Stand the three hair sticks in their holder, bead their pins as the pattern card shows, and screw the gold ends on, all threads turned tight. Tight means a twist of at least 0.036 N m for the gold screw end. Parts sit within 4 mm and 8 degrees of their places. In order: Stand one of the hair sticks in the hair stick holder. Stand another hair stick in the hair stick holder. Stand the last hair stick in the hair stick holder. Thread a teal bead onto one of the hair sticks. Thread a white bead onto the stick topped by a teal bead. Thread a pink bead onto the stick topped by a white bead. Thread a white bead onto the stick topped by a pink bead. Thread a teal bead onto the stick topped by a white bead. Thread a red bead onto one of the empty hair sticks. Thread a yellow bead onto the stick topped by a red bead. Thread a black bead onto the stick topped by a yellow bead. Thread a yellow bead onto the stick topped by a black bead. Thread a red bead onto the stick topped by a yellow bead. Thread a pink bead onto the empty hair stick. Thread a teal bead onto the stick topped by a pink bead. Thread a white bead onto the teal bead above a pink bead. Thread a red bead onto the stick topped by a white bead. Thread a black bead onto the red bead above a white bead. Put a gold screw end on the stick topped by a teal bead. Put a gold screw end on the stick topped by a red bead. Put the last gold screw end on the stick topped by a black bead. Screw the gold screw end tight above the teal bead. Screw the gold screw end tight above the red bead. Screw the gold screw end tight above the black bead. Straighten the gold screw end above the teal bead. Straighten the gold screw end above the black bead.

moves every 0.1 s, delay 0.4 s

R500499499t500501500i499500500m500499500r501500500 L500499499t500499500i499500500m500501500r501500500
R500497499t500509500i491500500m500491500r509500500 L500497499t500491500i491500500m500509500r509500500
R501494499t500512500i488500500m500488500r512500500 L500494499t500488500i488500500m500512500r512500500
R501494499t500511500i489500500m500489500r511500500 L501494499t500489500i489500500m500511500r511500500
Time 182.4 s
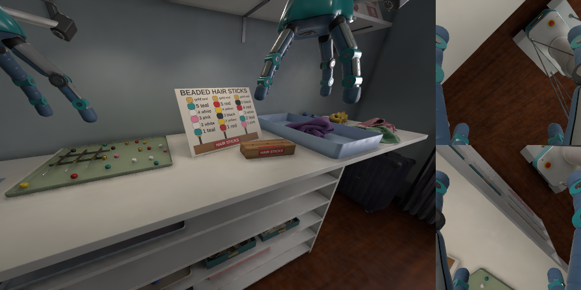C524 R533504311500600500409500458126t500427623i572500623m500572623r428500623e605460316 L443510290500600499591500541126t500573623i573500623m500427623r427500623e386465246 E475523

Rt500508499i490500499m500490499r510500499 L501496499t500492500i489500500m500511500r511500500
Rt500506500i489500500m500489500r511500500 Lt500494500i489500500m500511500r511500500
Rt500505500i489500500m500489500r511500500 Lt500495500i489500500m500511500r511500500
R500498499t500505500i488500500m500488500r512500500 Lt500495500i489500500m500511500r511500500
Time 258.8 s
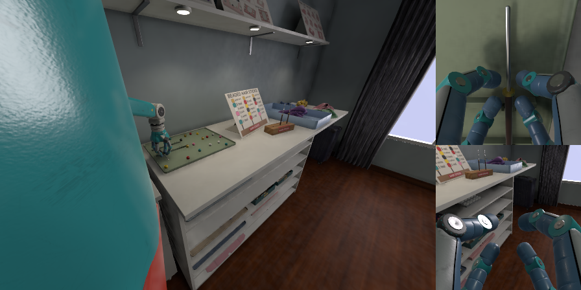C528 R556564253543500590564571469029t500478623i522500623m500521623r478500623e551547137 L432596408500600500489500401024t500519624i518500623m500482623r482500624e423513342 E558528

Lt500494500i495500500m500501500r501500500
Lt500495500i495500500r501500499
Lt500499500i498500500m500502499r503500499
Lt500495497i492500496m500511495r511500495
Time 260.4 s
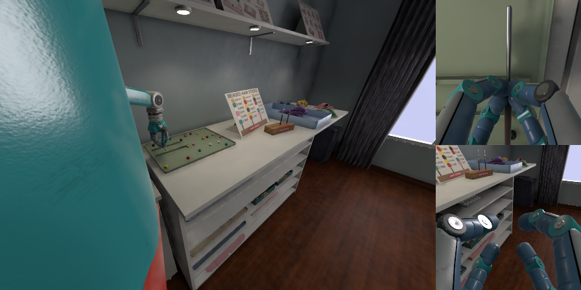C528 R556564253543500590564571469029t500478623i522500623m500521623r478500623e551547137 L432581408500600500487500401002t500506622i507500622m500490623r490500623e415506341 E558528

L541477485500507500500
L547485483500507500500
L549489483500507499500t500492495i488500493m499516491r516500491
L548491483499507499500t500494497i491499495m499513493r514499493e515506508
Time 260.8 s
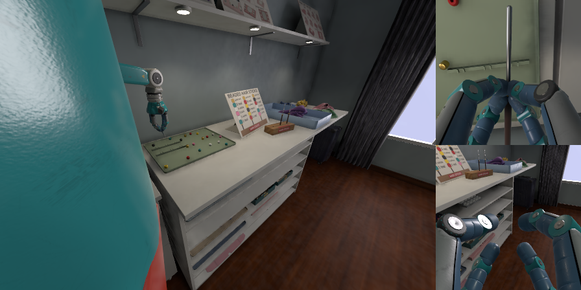C528 R556564253543500590564571469029t500478623i522500623m500521623r478500623e551547137 L438561406500600500476500403002t500506622i507500622m500490623r491500623e408495342 E558528

L548491483499507500500t500494496m499513492r514499492e518508509
L548491482500507500500m498513492e520507510
L548490482500507500500m498513492e522507510
L547490483500507500500m498513492e525508510
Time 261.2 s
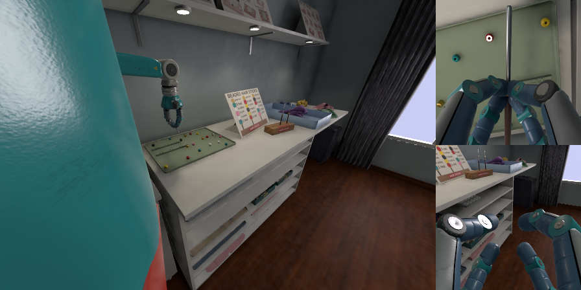C528 R556564253543500590564571469029t500478623i522500623m500521623r478500623e551547137 L457555398500600500466500406002t500506622i507500622m500490623r490500623e410492344 E558528

L548490483500507499500m498513492e528509510
L549490483500507499500m498513492e532510510
L548490482500506500500m498513492e535510509
L548490482500506500500t499493496m498513492e537509508
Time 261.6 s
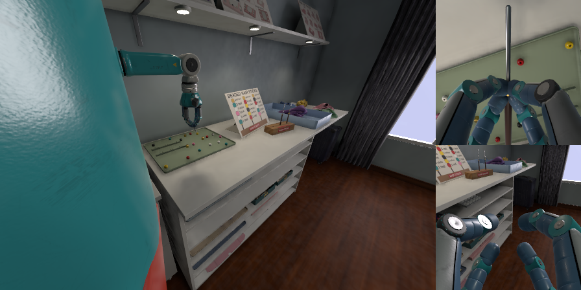C528 R556564253543500590564571469029t500478623i522500623m500521623r478500623e551546137 L478552391499600500456500410003t500506622i507500622m500490623r490500623e419495348 E558528

L548490483500507500500m498513492e539508507
L548490483500507500500m498513492e540502507
L547490483500507500500m498513492e540495507
L547490483500507499500m498514492
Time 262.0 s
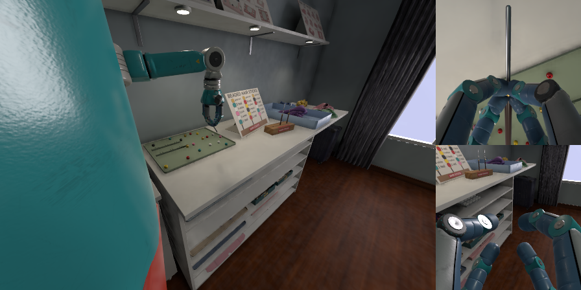C528 R556564253543500590564571469029t500478623i522500623m500521623r478500623e551547137 L499548383500600500447500415003t500506622i507500622m500490623r490500623e432499352 E558528

L544491483500506499500m498514492r515499491e539495503
L538492486500505500500m498514492e534493501
L522494492500503500500m498514492
L507497497m497514492
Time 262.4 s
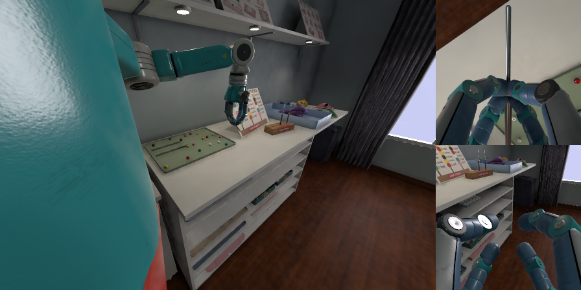C528 R556564253543500590564571469029t500478623i522500623m500521623r478500623e551546137 L520544376499600500438500421003t500506622i507500622m500490623r490500623e449500355 E558528

Lm497514492
Lt499494497m497514492
Lt499494497m497514492
Lt499494497m497514492 B503500501
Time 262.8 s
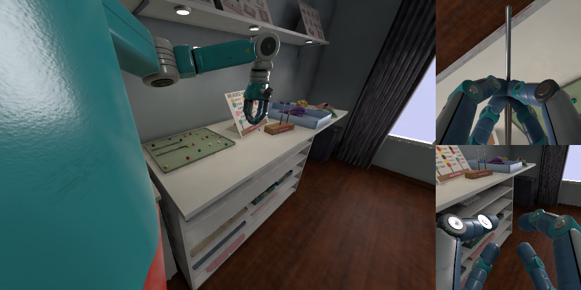C528 R556564253543500590564571469029t500478623i522500623m500521623r478500623e551547137 L533542371499600500434500425003t500506622i507500622m500490623r490500623e463498356 E558528

Lt499493496m497514492 B510500504
Lt499493496i492499495m497514492 B518500507
Lt499493496m497514492 B525500512
Lt499494496m497514492 B532501517
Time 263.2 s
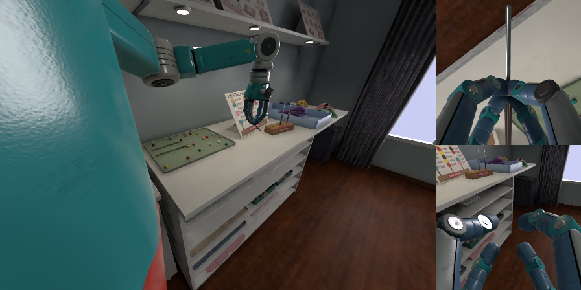C528 R556564253543500590564571469029t500478623i522500623m500521623r478500623e551547137 L533542371500600500434500425003t500506622i507500622m500490623r490500623e463498356 E558528

Lt499494496m497514492 B539501523
L498499500t499494497m497514492r516500491 B546502526
Lt499494497m497514492 B552503528
Lt499494497m497514492 B556504528
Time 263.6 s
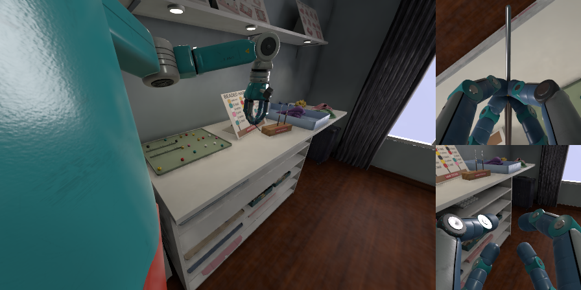C528 R556564253543500590564571469029t500478623i522500623m500521623r478500623e549547136 L533542371500600500434500425003t500506622i507500622m500490623r490500623e462498355 E558528

Lt499494496m497514491 B562505527
Lt499494496m497514491 B565505524
Lt499494496m497514491 B569506521
Lt499494497m497514492 B571506519
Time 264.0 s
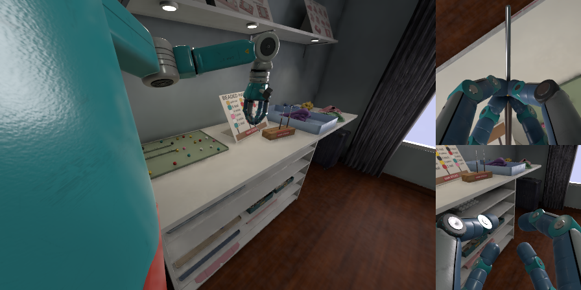C528 R556564253543500590564571469029t500478623i522500623m500521623r478500623e548547135 L533542371500600500434500425003t500506622i507500622m500490623r490500623e462498355 E558528

Lt499494497m497514492r516500490 B572506517
L500498499t499494497m497514492 B573506514
Lt499494496m497514491 B573506512
Lt499494497m497514492 B571505508
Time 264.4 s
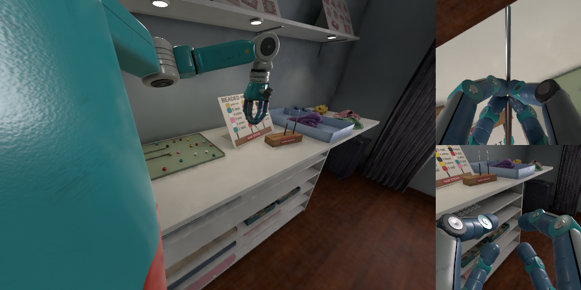C528 R556564253543500590564571469029t500478623i522500623m500521623r478500623e547547134 L533542371500600500434500425003t500506622i507500622m500490623r490500623e462498354 E558528

Lt499494497m497514492 B569505507
Lt499494497m497514492 B567505506
Lt499494497m496514492 B564505505
Lt499494497i493500496m496514492 B560505503
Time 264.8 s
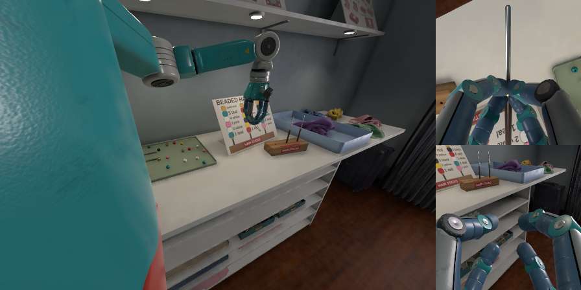C528 R556564253543500590564571469029t500478623i522500623m500521623r478500623e547546134 L533542371500600500434500425003t500506622i507500622m500490623r490500623e461498354 E558528

Lt499494497m496514492 B555505502
Lt499494497m496514492 B549506499
Lt499494496m496514491 B544506497
Lt499494496m496514491 B538506493
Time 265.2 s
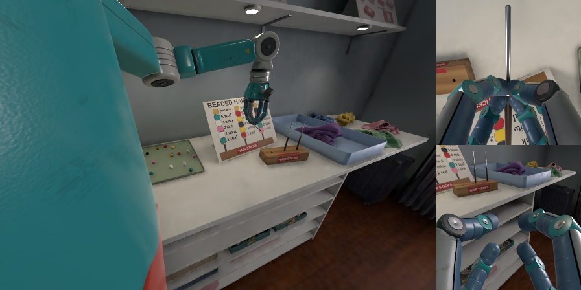C528 R556564253543500590564571469029t500478623i522500623m500521623r478500623e547546135 L533542371500600500434500425003t500506622i507500622m500490623r490500623e461498354 E558528

Lt499494496m496514491 B530506490
Lt499494497m496514492 B523506487
Lt499494497m496514492 B516506486
Lt499494497m496514491 B508506485
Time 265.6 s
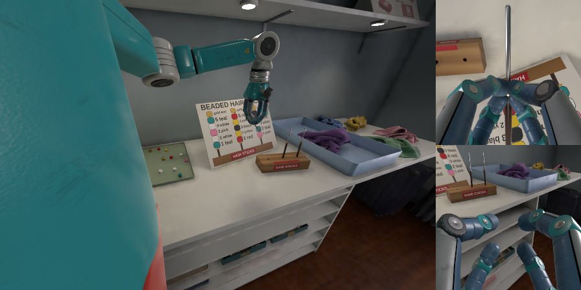C528 R556564253543500590564571469029t500478623i522500623m500521623r478500623e549546136 L533542371500600500434500425003t500506622i507500622m500490623r490500623e462498355 E558528

Lt499494496m496514491
Lt499494496m496514491
Lt499494497m496514492
Lt499494497m496514491
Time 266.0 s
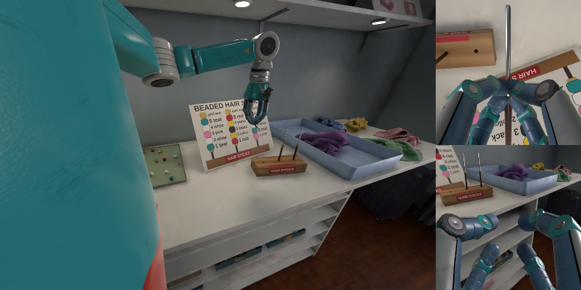C528 R556564253543500590564571469029t500478623i522500623m500521623r478500623e551546137 L533542371500600500434500425003t500506622i507500622m500490623r490500623e462498355 E558528

Lt499494497m496514491
Lt499494496m496514491
Lt499494496m496514491
Lt499494497m496514492
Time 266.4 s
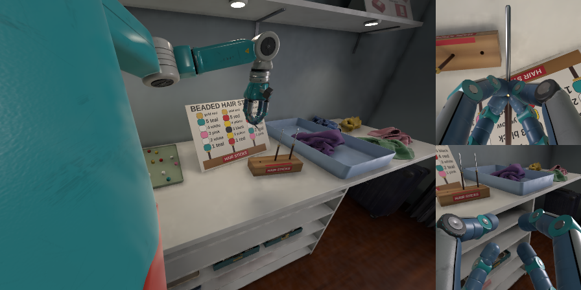C528 R556564253543500590564571469029t500478623i522500623m500521623r478500623e551547137 L533542371500600500434500425003t500506622i507500622m500490622r490500623e463498356 E558528

Lt499494497m496514491
Lt499494497i494500496m496514491 B500500500
Lt499494496m496514491e499494502
Lt499494496m496514491e497484505
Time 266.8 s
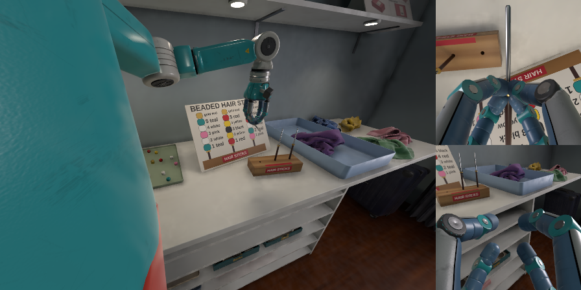C528 R556564253543500590564571469029t500478623i522500623m500521623r478500623e551547137 L533542371500600500434500425003t500506622i507500622m500490622r490500623e463498356 E558528

Lt499494497m496514492e497479506
Lt499494497m496515492r516500491e496479505
L500498500t499494497m496515492e499477505
Lt499494497m496515491r515500491e499478504
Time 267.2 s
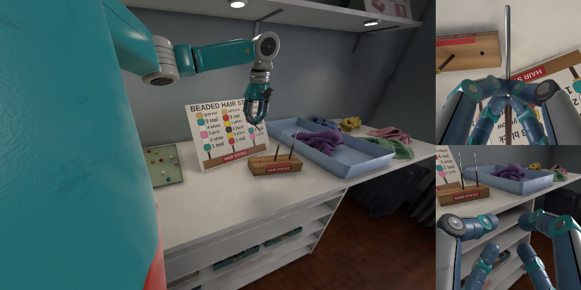C528 R556564253543500590564571469029t500478623i522500623m500521623r478500623e551547137 L533542371500600500434500425003t500506622i507500622m500490622r490500623e463497356 E558528

Lt499494497i494500497m496515491r516500490e499480503
L500499499500500499500t499494497m495515491e499482502
L508505494498500495500t499494497m495515491e500491501
L518512486495500489500t499494497m495515491
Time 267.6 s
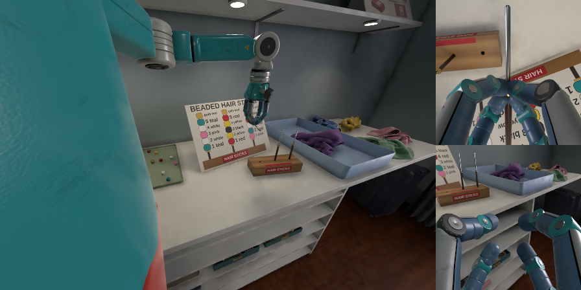C528 R556564253543500590564571469029t500478623i522500623m500521623r478500623e551546137 L533542371499600500434500425003t500506622i507500622m500490623r490500623e462488358 E558528

L527517478491499483500t499494497m495515491r517500490
L533517473489498479500t499494497m495515491
L537516468487496475500t499493495i492500495m495516489r519500488
L539513465485494473500t499491495i490500494m495518488r520500487
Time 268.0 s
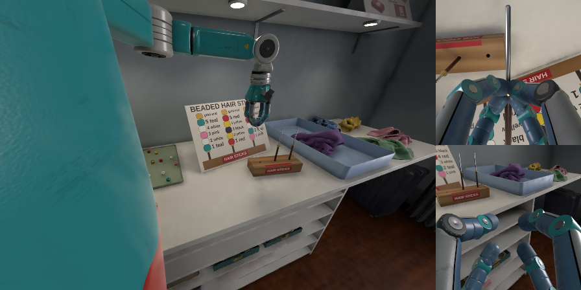C528 R556564253543500590564571469029t500478623i522500623m500521623r478500623e551546137 L536544369505600498434501425003t500506622i507500622m500490623r490500623e462481360 E558528

L537507466483492472500t498490494i488500493m495520487r522500486
L533501471483490474500t498491495m495520487r520500487
L528497477484488476500t498491494m495520487
L525494480483487476500t498491495m495520487
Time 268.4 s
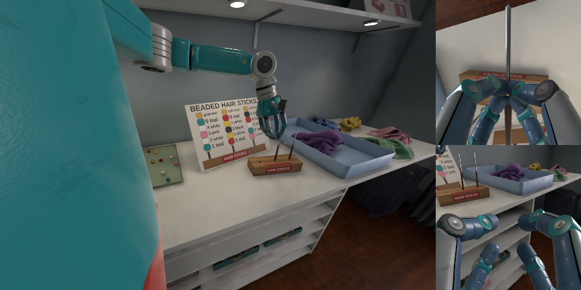C528 R556564253543500590564571469029t500478623i522500623m500521623r478500623e551547137 L552551356537591482439509421003t500506622i507500622m500490623r491500623e461489358 E558528

L520491486484486478500t498491495m495520487
L515490491484485480500t498491495m495520487
L511489497484484481500t498491494m495520487
L508489501483482481500t498491494m495520487
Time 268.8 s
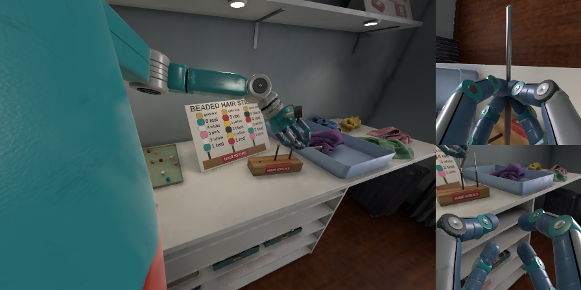C528 R556564253543500590564571469029t500478623i522500623m500521623r478500623e551547137 L566551344570565471456507410002t500506622i507500622m500490623r490500623e458503355 E558528

L503490507483480481500t498491495m495520487
L499491512483478482500t498491495m495520487
L494494515483478484500t498491495m495520487
L490496517484478486500t498491495m495520487
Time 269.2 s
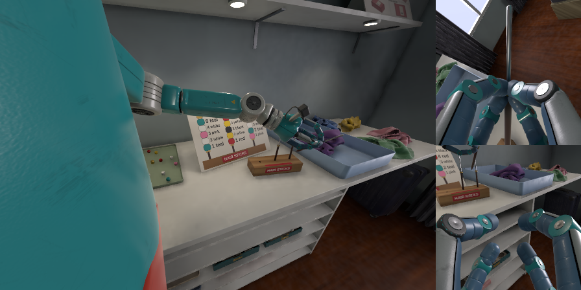C528 R556564253543500590564571469029t500478623i522500623m500521623r478500623e551547137 L573546342591534478479493403002t500506622i507500622m500490623r491500623e454515349 E558528

L485501519485478488500t498491495m495520487
L481503522486477489500t498491495m495520487
L475508523485475489500t498491495i489499494m495520487e488524474
L469511525485473489500t498491495i489499494m495520487
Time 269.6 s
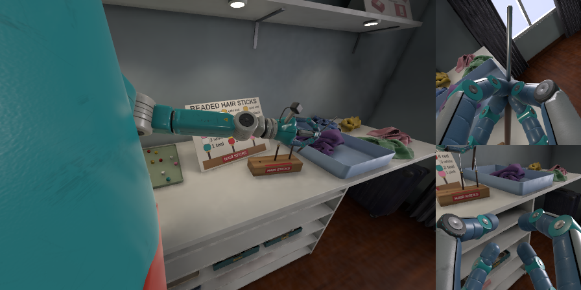C528 R556564253543500590564571469029t500478623i522500623m500521623r478500623e551547137 L572543348600508504506470405002t500506622i507500622m500490623r491500623e449526340 E558528

L466514523486474491500t498491495i489499494m495520487
L467514519488477493500t498491494i489499493m495520486r521499486
L468515515490479495500t498491494i490499493m495520486r521499486
L470515511491481497500t498491494i490499493m495520486r521499486
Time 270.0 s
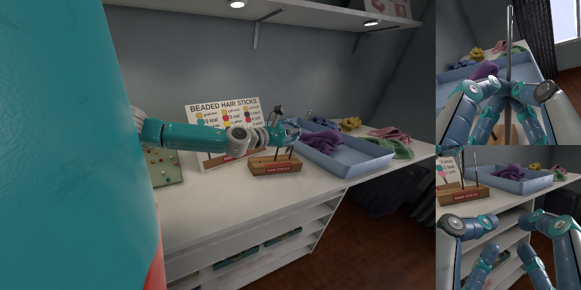C528 R556564253543500590564571469029t500478623i522500623m500521623r478500623e551547137 L563546359592497538531447421002t500506622i507500622m500490623r491500623e444532334 E558528

L480509507494488498500t498491495i490499494m494520487
L492503502498495499500t498491495i490499494m494520487
Lt498491495i490499494m494520487
Lt498491495i490499494m494520487
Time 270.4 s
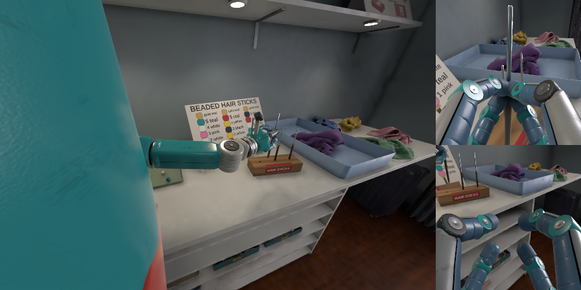C528 R556564253543500590564571469029t500478623i522500623m500521623r478500623e551547137 L548552368574498567548432445002t500506622i507500622m500490622r491500623e439540323 E558528

Lt498491494i490499494m494520486r521499486
Lt498491494i490499494m494520486r521499486
Lt498491494i490499494m494520486r521499486
L501498500t498492495i490499494m494520486r521499486
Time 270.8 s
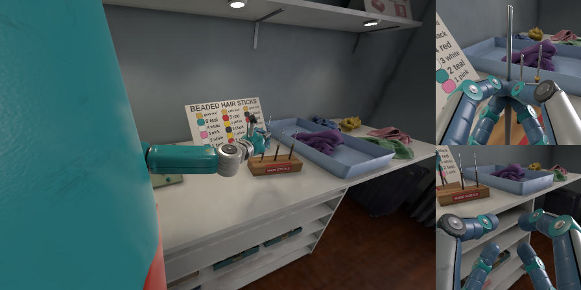C528 R556564253543500590564571469029t500478623i522500623m500521623r478500623e551547137 L544554369568500573552429452002t500506622i507500622m500490623r491500623e438542319 E558528

Lt498492495i490499494m494520486r521499486
Lt498492495i490499494m494520486r521499486
Lt498492495i490499494m494520486r521499486
Lt498492495i490499494m494520486r521499486
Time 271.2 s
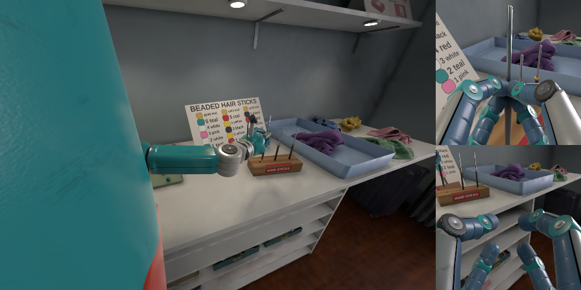C528 R556564253543500590564571469029t500478623i522500623m500521623r478500623e551547137 L545554369568500573552429452002t500506622i507500622m500490622r491500623e438542320 E558528

L500501502t498492495i490499494m494520486r521499486
L500505510t498492495i490499494m494520486r521499486
L499508516499500500500t498492495i490499494m494520486r521499486
L499509518498500499500t498492495i490499494m494520486r521499486
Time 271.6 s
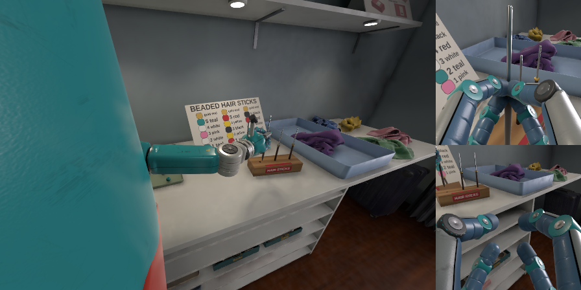C528 R556564253543500590564571469029t500478623i522500623m500521623r478500623e551547137 L545554369568500573552429452002t500506622i507500622m500490622r491500623e438542320 E558528

L500510516t498492495i490499494m494520486r521499486
L501509511t498492495i491499494m494520486r521499486
L502508506t498492495i491499494m494520486r521499486
L502508504t498492495i491499494m494520486r521499486
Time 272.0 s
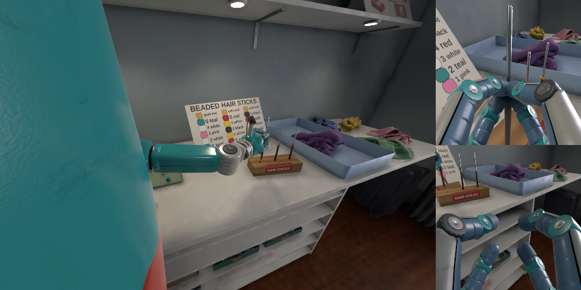C528 R556564253543500590564571469029t500478623i522500623m500521623r478500623e551547137 L545557374569501573551429452002t500506622i507500622m500490622r491500623e439541321 E558528

L502508503t498492496i490499495m494520487r521499486
L501506501t498493496i492499496m494518488r519499488
L500504500t499495497i495499497m495514491r516499490
Lt499495497i495499497m495514491r516499490
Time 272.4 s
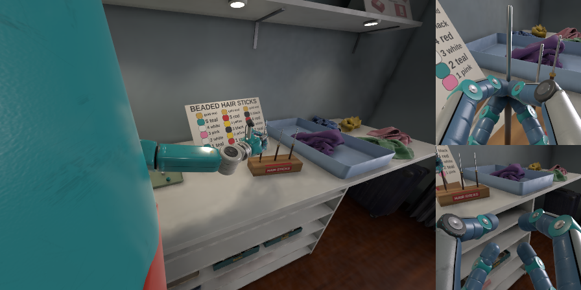C528 R556564253543500590564571469029t500478623i522500623m500521623r478500623e551547137 L546562378568501573551428453002t500506622i507500622m500490622r491500623e441541322 E558528

Lt499495497i495499497m496515491r516499490
Lt499495497i495499497m496515491r516499490
Lt499495497i495499497m496515491r516499490
L500503499t499495497i495499497m496515491r516499490
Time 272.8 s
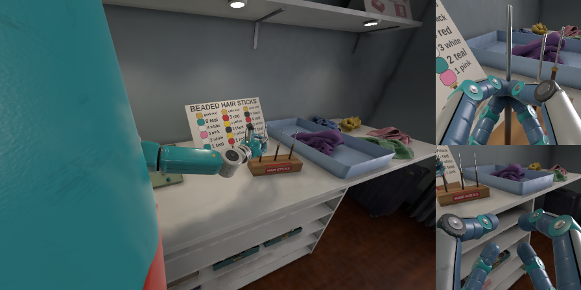C528 R556564253543500590564571469029t500478623i522500623m500521623r478500623e551547137 L546564379569501573551428453003t500506622i507500622m500490622r491500623e443542321 E558528

L499513499t499495497i495499497m496515491r516499490
L499519500t499495497i495499497m496515491r516499490
L500517500t499495497i495499497m496515491r516499490
L500512500t499495497i495499497m496515491r516499490
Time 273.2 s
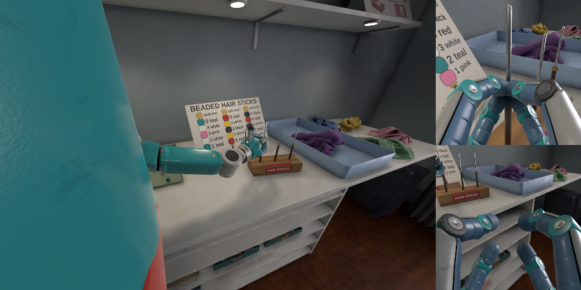C528 R556564253543500590564571469029t500478623i522500623m500521623r478500623e551547137 L546565379569501573551428453003t500506622i507500622m500490622r491500623e443542321 E558528

L500505500t499495497i495499497m496515491r516499490
Lt499495497i495499497m496515491r516499490
Lt499493497i493499496m495517490r518499489
Lt499492496i490499495m495518489r519499488
